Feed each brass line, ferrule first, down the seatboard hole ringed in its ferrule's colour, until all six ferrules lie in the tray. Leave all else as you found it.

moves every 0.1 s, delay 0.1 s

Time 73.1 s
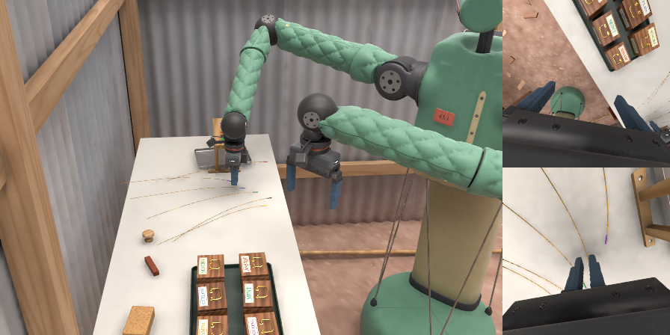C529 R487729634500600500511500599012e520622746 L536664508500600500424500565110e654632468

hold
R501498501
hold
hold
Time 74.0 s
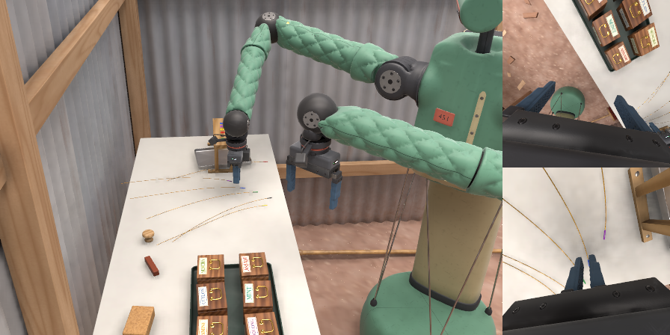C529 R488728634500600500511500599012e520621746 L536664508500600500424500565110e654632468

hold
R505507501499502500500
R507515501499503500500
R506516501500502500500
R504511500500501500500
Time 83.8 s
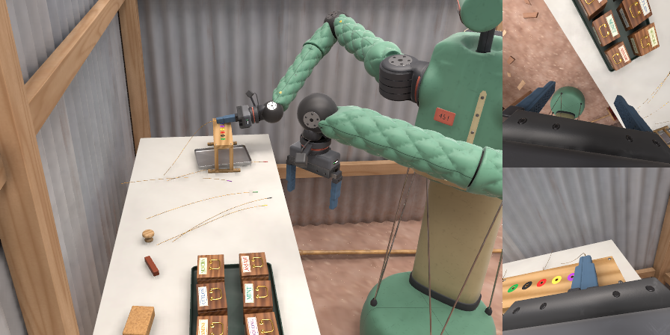C529 R466703708401514492492500600012e592631795 L536664508500600500424500565110e654632468

hold
hold
hold
hold
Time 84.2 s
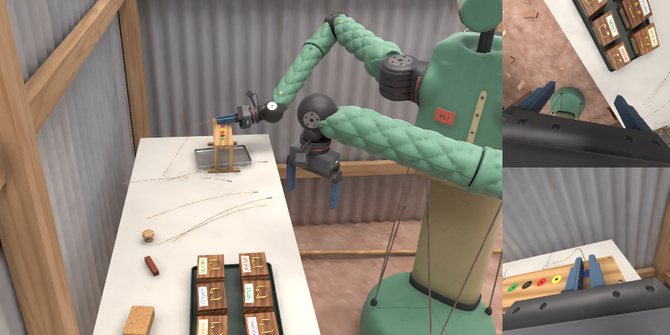C529 R466703708401514492492500600012e592631795 L536664508500600500424500565110e654632468

R517498502500500500504
R533498503
R542498504
R541500504500500499500
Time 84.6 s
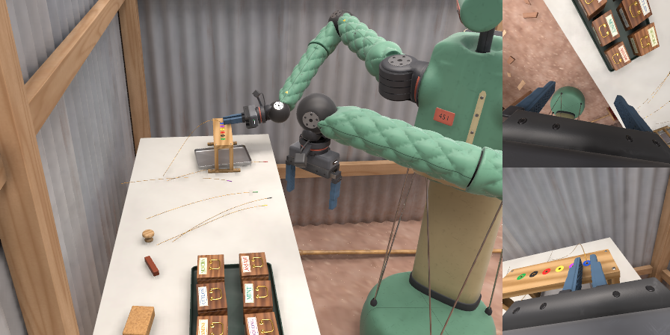C529 R477703709401514492492500600016e601629797 L536664508500600500424500565110e654632468

R530511503500500494500
R516522501501500491500
R504528500501500489500
R494528499501500488500e468489492
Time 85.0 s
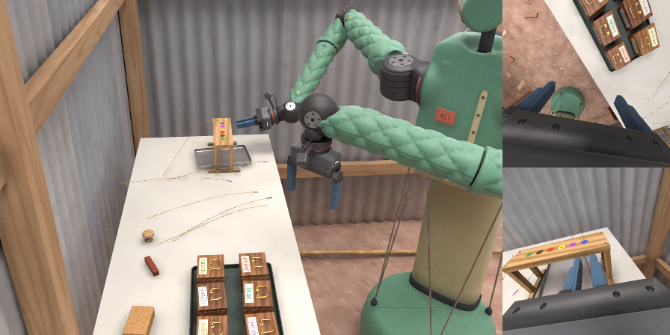C529 R485712710404526492492500600016e601625797 L536665508500600500424500565110e654632468

R480517498501500492500e462492490 L502498500
R470507497501500496500e464500491
R471500497500500498500e470502492 L503498500
R477498498e477503494
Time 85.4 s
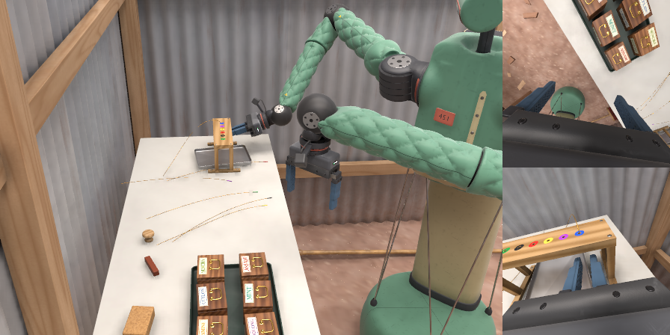C529 R474717709406534492492500600016e589624793 L536665508500600500424500565110e654632468

R488497500
R497497500
hold
R501498500500500500497
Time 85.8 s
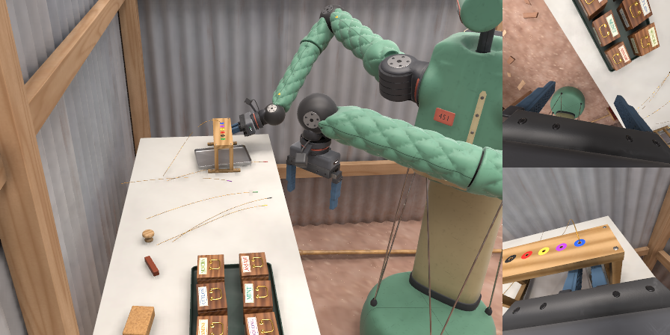C529 R471717709406534492492500600016e587624793 L536664508500600500424500565110e654632468

hold
hold
R501498501500500501497
hold
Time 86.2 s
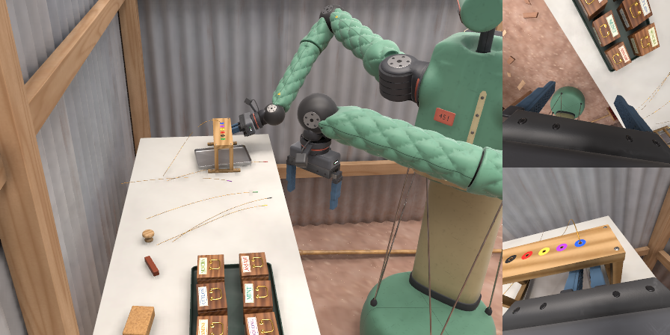C529 R471717709406534492492500600010e587624793 L536665508500600500424500565110e654632468

R502498500500500500497
hold
R501498500500500500497
hold
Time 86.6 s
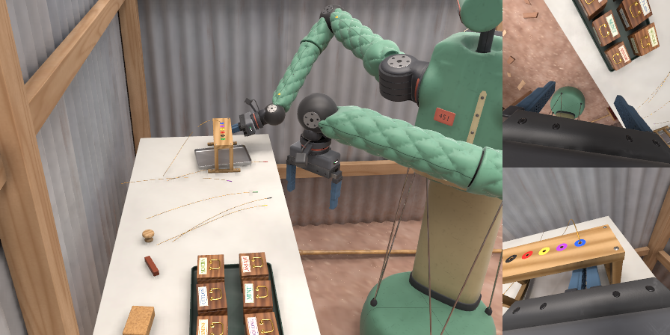C529 R471717709406534492492500600002e587624793 L536664508500600500424500565110e654632468

hold
R502500500
R503505500500500496500
R503512500501500492507
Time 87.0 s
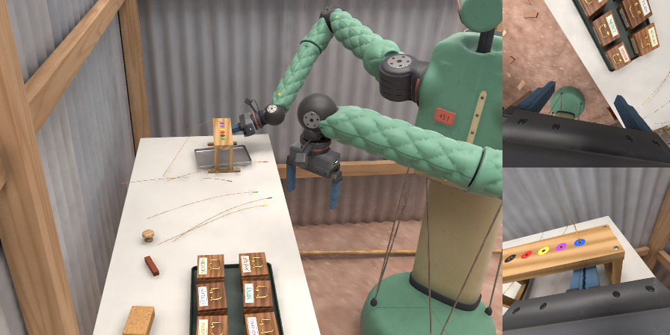C529 R471718709407536492492501600002e586623793 L536664508500600500424500565110e654632468

R504517500501500490500
R504519500501500488500
R504515500501500489500
R503510500501500492510
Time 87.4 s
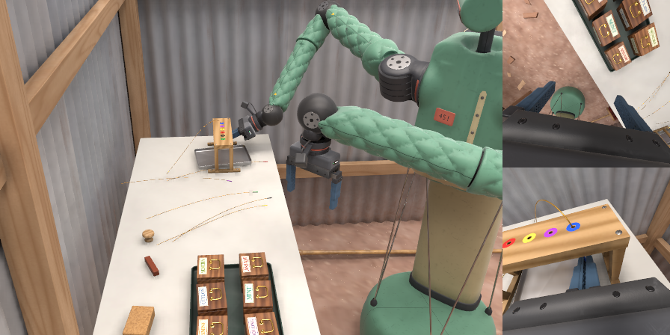C529 R472726709414550493492500600002e580618790 L536665508500600500424500565110e654632468

R502504501
R501499500500500500500
R500492500500500504500
R498485500499500508500
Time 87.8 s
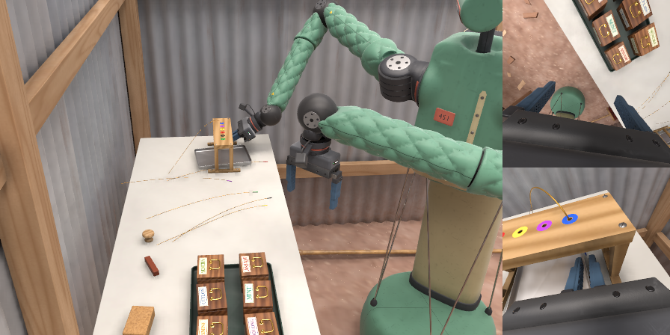C529 R472726709414551493492500600012e580618789 L536664508500600500424500565110e654632468

R497480500499500511500
R497479500499500512500
R498483500499500510500
R498487500499500507500
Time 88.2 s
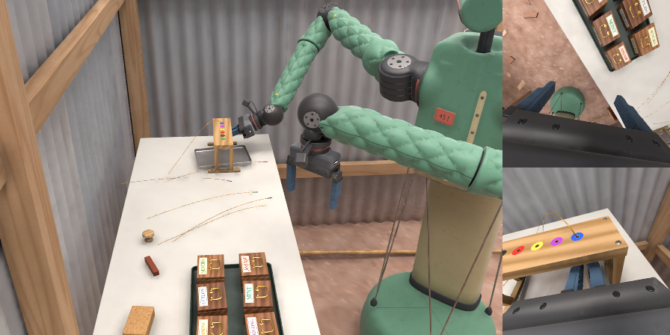C529 R470719709407537492492500600012e585623792 L536664508500600500424500565110e654632468

hold
hold
R501498500500500501500
R501498500500500501497
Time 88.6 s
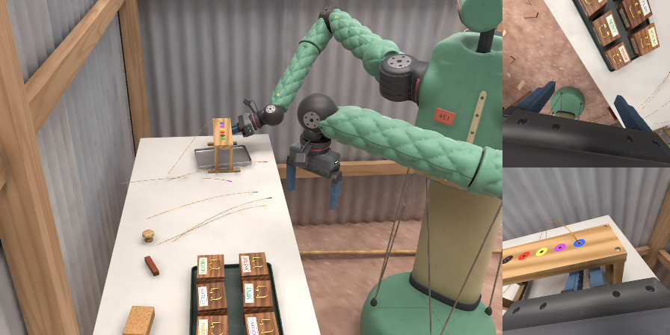C529 R470718708406534492492500600012e586625793 L536665508500600500424500565110e654632468

hold
hold
R502498500500500500497
hold
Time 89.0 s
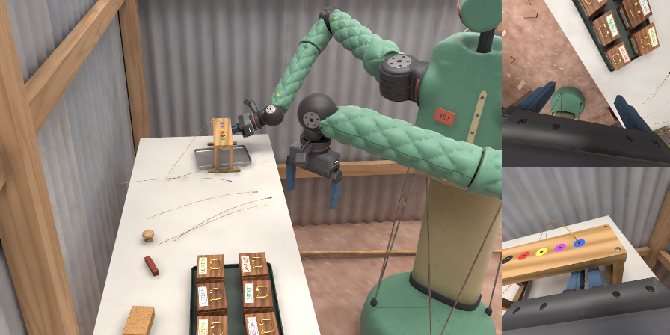C529 R470718709406534492492500600001e586625793 L536664508500600500424500565110e654632468

R501498500500500500497
hold
hold
R503499495500500499500
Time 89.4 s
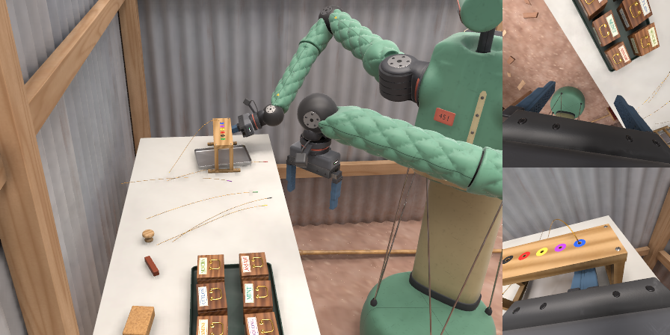C529 R470718708406534492492500600000e586625793 L536664508500600500424500565110e654632468

R507500486500500497500
R508501481501500495500
R508502481501500495500
R507506486501500494500
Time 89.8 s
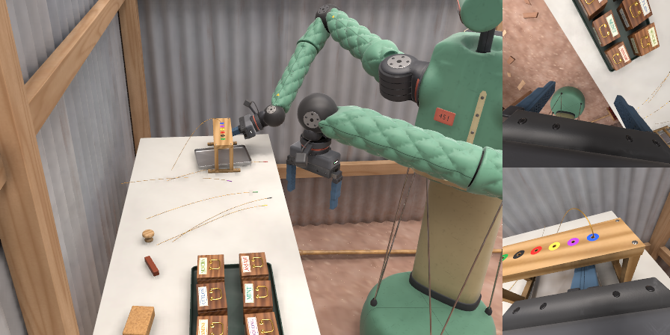C529 R472719702409540492492500600000e581623791 L536665508500600500424500565110e654632468

R506511493500500492500
R505516498500500490500
R505519500501500488500
R505519500501500488500
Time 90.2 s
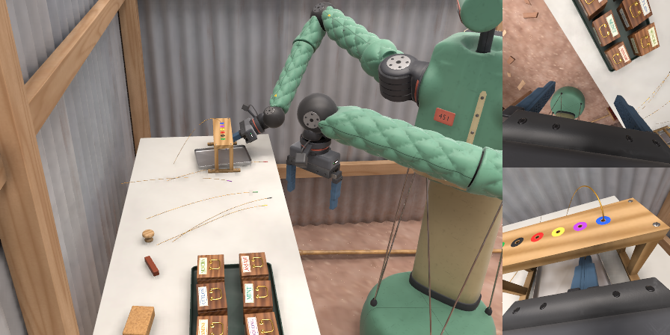C529 R474726700415553493492500600000e575619788 L536664508500600500424500565110e654632468

R504514500501500491500
R503510500
R501506501500500497500
R500501501500500499500
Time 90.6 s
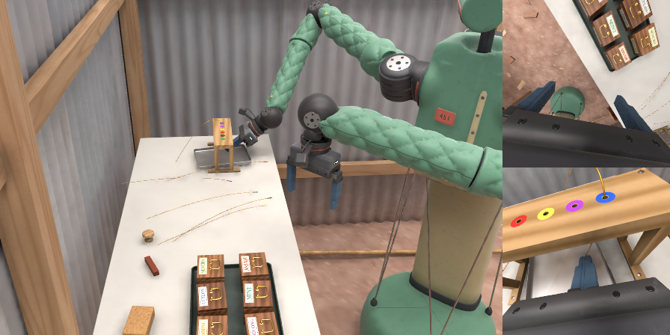C529 R474731700420560493492500600000e572617786 L536665508500600500424500565110e654632468

hold
hold
hold
R502498500
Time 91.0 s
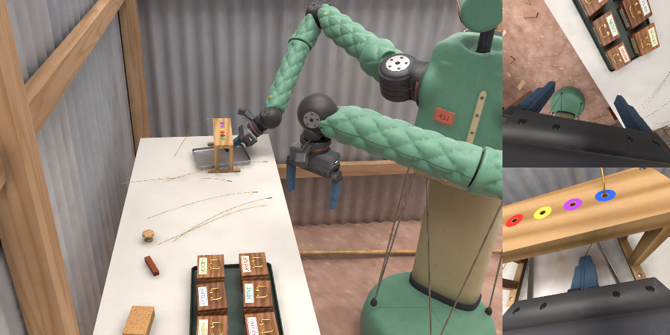C529 R475730700420560493492500600000e572617786 L536664508500600500424500565110e654632468

hold
hold
hold
hold
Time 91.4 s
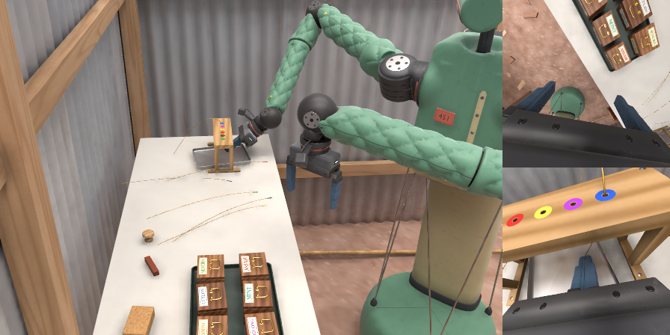C529 R475730700420560493492500600000e572617786 L536664508500600500424500565110e654632468

hold
hold
hold
hold
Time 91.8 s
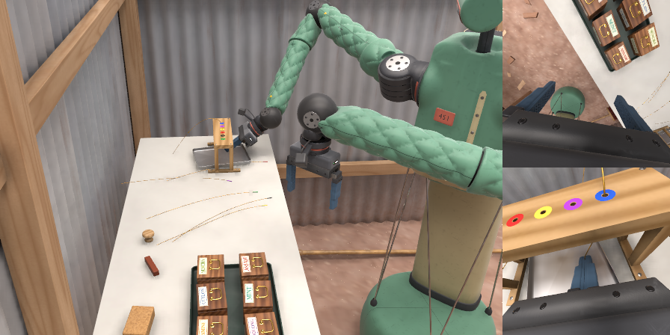C529 R475730700420560493492500600000e572617786 L536664508500600500424500565110e654632468

hold
hold
hold
hold
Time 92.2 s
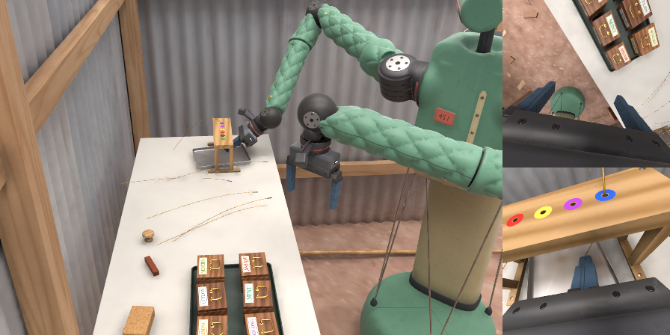C529 R475730700420560493492500600000e572617786 L536664508500600500424500565110e654632468

hold
hold
hold
hold
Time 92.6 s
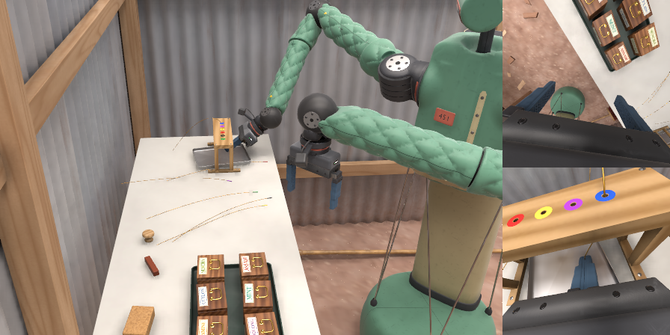C529 R475730700420560493492500600000e572617786 L536664508500600500424500565110e654632468

hold
hold
hold
hold
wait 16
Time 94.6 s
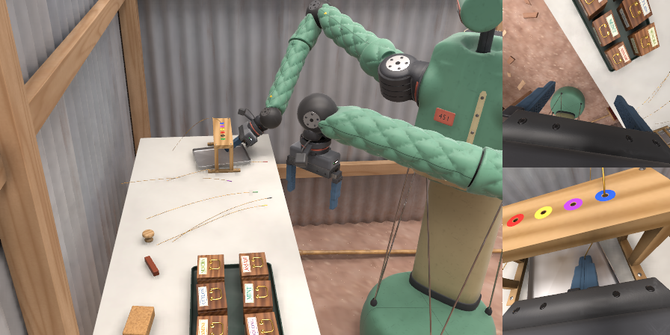C529 R475730700420560493492500600000e572617786 L536664508500600500424500565110e654632468

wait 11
R501498500500500500512
hold
hold
hold
R503497500
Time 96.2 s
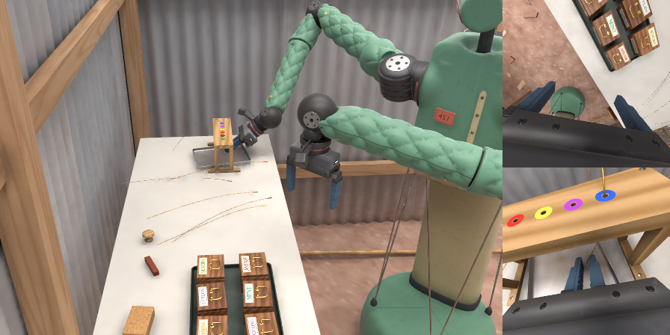C529 R475730700420560493492500600012e572617786 L536664508500600500424500565110e654632468

R511491500500500497500
R520484499501500493500
R528479490501500489500
R531478479501502486500
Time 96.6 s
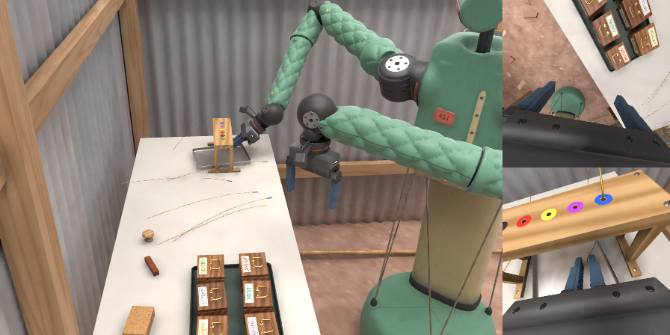C529 R480726699425566494492500600012e575609785 L536664508500600500424500565110e654632468

R528481467501503484500
R523486458501503483500
R517491453501503483500
R513493451500504484500
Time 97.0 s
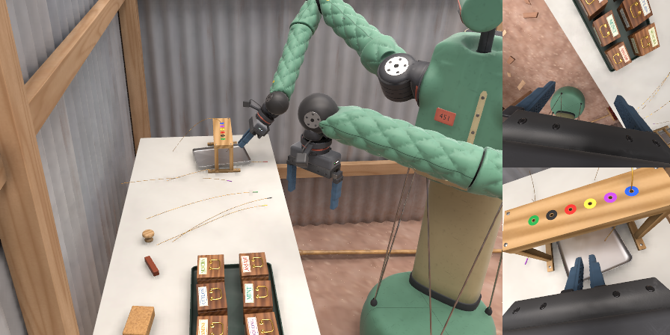C529 R491719685442581498496500600012e565601778 L536665508500600500424500565110e654632468

R510493448500504483500
R505494450500504483500
R497495453500505484500
R489496456499505484522
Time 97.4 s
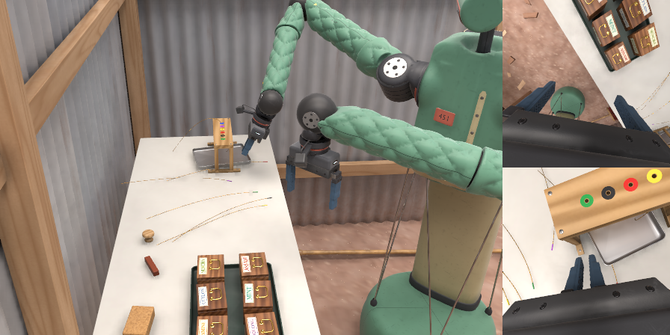C529 R493718663463593501503500600012e546611769 L536664508500600500424500565110e654632468

R479499463499504484500
R472504471499504485500
R473514479499504486500
R478521484498503487500
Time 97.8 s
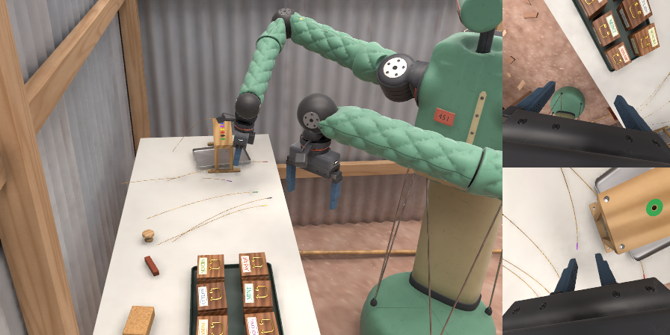C529 R482720648489599502510500600034e531626760 L536665508500600500424500565110e654632468

R486522489498503490500
R493518494499502493500
R498509498
hold
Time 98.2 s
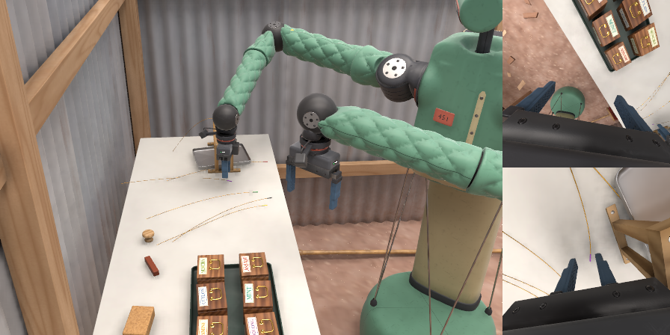C529 R477728644500600500512500599034e526633755 L536665508500600500424500565110e654632468

hold
hold
R501506501
R501514501
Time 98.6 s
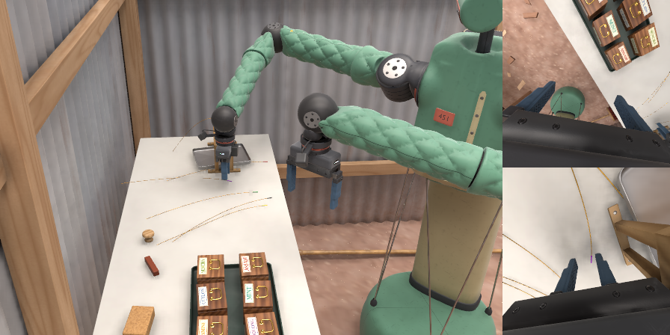C529 R477729644500600500512500599034e526633755 L536664508500600500424500565110e654632468

R501514500
R501510500
R501504500
hold
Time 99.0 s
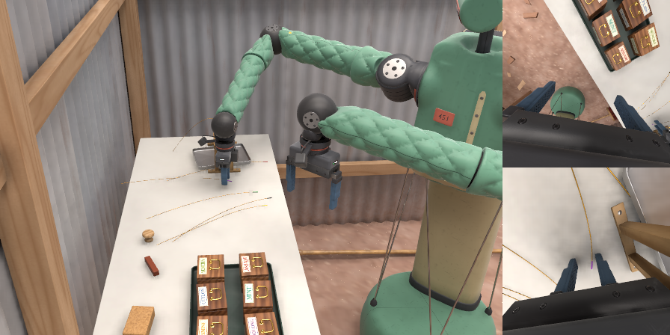C529 R477735644500600500513500599034e525634754 L536665508500600500424500565110e654632468

R502499500500500500497
hold
hold
R501499500500500500497
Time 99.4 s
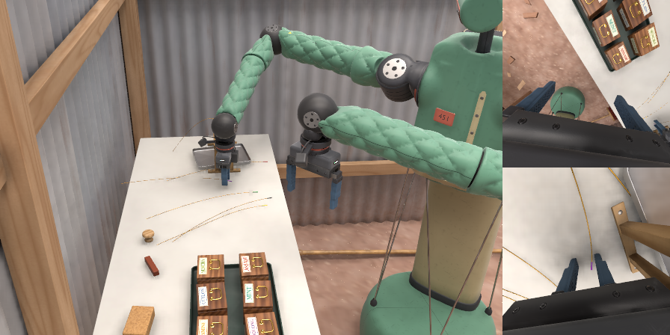C529 R477735644500600500513500599031e525635754 L536664508500600500424500565110e654632468

hold
R501499500500500500497
hold
R501499500500500500497
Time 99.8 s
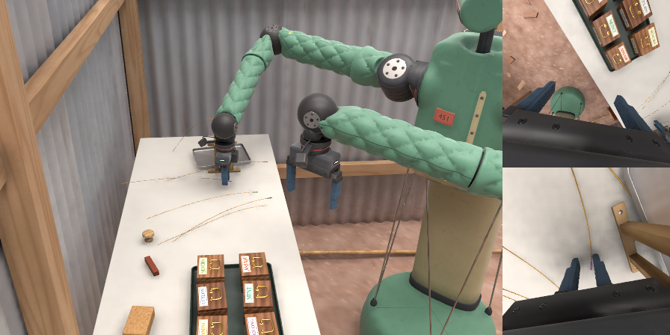C529 R477735644500600500512500599025e524635754 L536664508500600500424500565110e654632468

hold
R501499500500500500497
hold
R501499500500500500497
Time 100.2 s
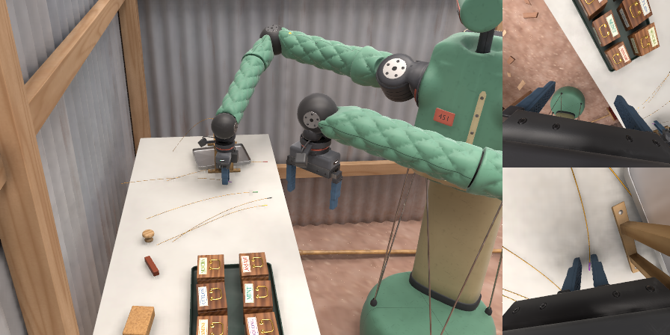C529 R477735644500600500512500599019e524635753 L536664508500600500424500565110e654632468

hold
R501499501500500501497
hold
R501499501500500500497
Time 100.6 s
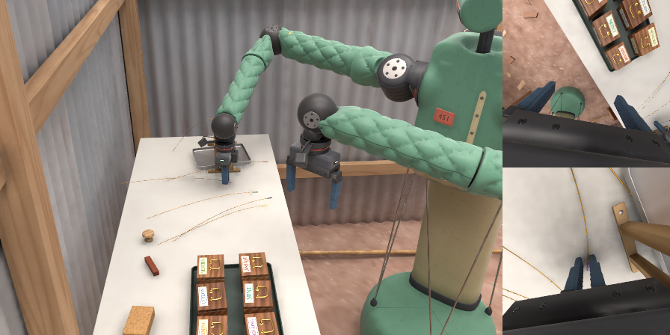C529 R477735644500600500512500599012e525635754 L536665508500600500424500565110e654632468

hold
R501499500500500500497
hold
R501499500500500500497
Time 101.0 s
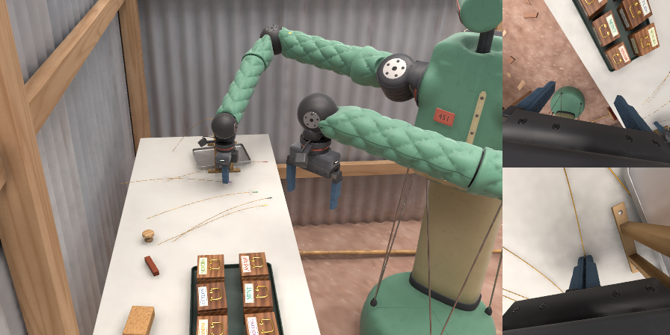C529 R477735644500600500512500599003e525635754 L536664508500600500424500565110e654632468

hold
hold
R501499500500500500507
hold
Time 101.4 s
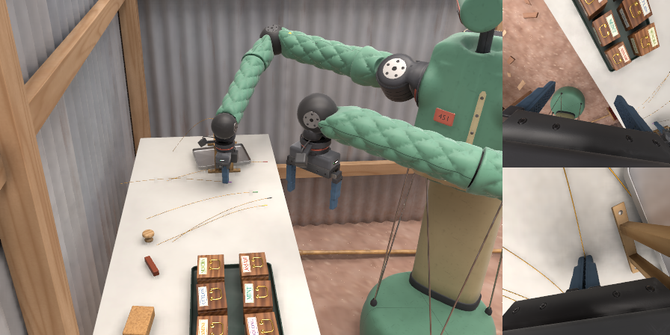C529 R477735644500600500512500599002e524635754 L536664508500600500424500565110e654632468

hold
hold
hold
R502486498500499505500
R502473495501499509500
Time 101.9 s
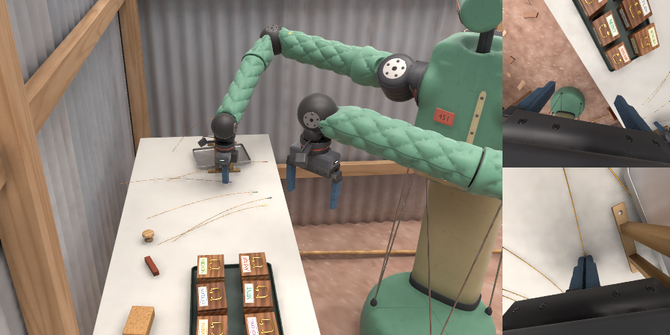C529 R477733644498600500512500599002e525634754 L536665508500600500424500565110e654632468

R502459494501498513500
R501452494501497516500e505498505
R499449497502498518500
R497450499502498518500
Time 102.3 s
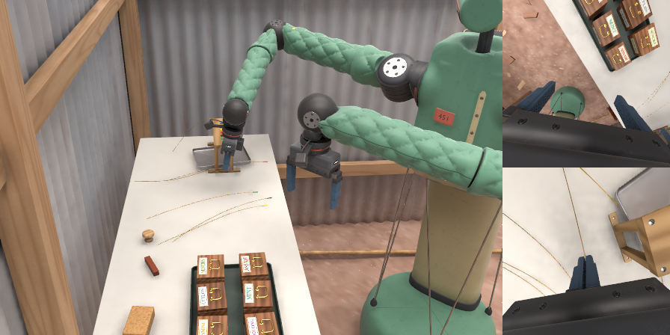C529 R477714642476597502509500600002e529630758 L536664508500600500424500565110e654632468

R495454504501497518500
R493458509501497518500
R490461514501497518500
R488464520501497519500
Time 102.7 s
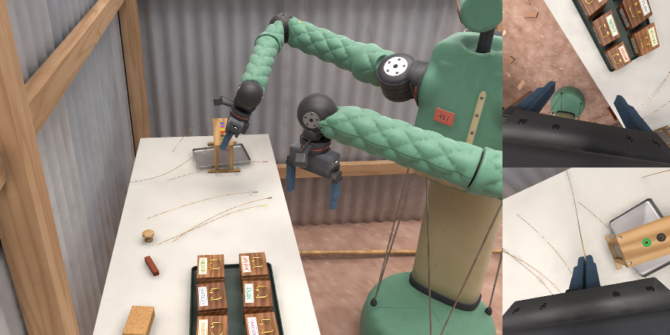C529 R474697645451587502505500600002e536623763 L536665508500600500424500565110e654632468

R484468528500498519500
R482473534500498519500
R481479539500497519500
R482483541500497519500e533481518 L501499500
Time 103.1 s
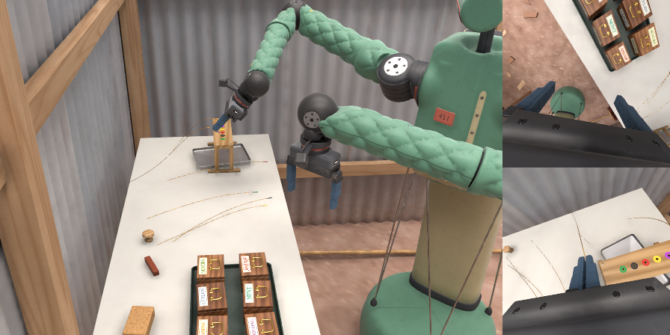C529 R466686659429571500501500600002e550611772 L536664508500600500424500565110e654632468

R487487543500497518500e534486518
R491491544500497518500
R499497543500498518500
R505502543499498518500
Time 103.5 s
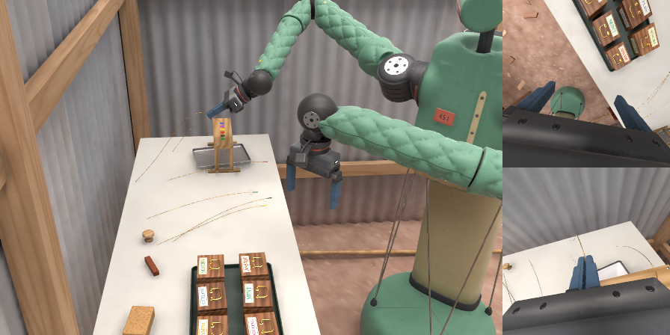C529 R461683677413550497497500600002e567605780 L536664508500600500424500565110e654632468

R512508544499497519500
R518514543499497518500
R519520539499498517500
R516522532499499515500
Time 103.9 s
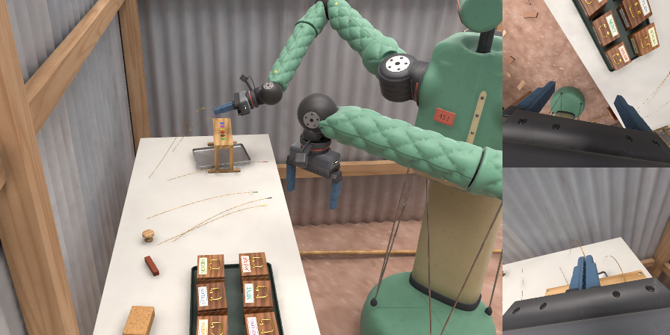C529 R468689695403525493493501600002e584611789 L536664508500600500424500565110e654632468

R511522521500499511500
R507519511500499506500
R504510504500500503500
hold
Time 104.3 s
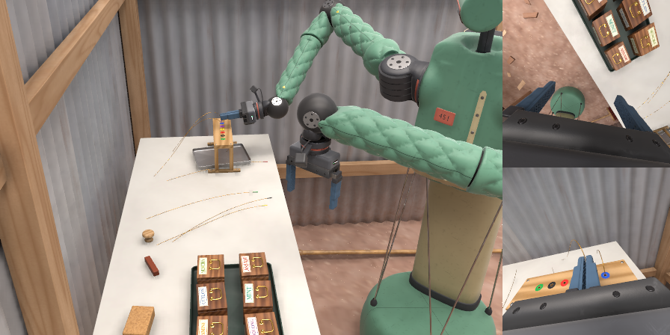C529 R471697702401514492492500600002e586619792 L536665508500600500424500565110e654633468

hold
hold
hold
hold
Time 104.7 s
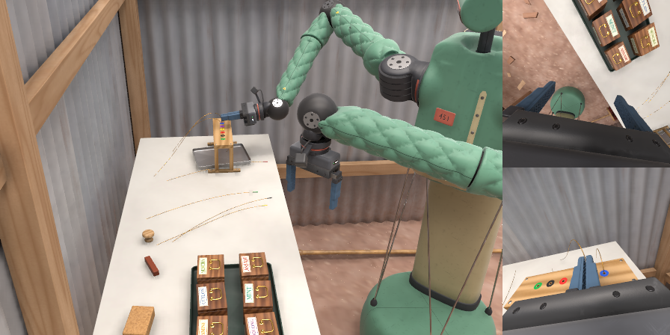C529 R471697702401514492492500600002e586619792 L536664508500600500424500565110e654632468

R500502500
R500506500
R501507500
R502506501
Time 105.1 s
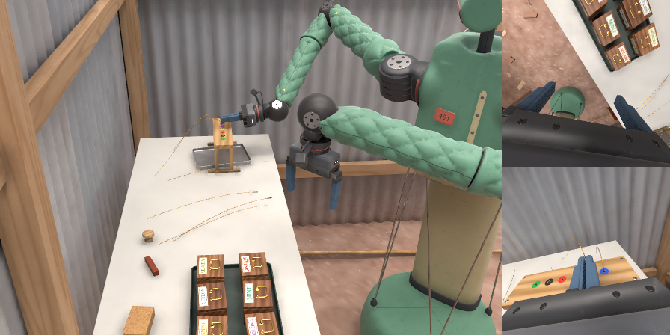C529 R470700702401514492492500600002e585620791 L536665508500600500424500565110e654632468

R502505501
R502504500
R501504500
R501504500
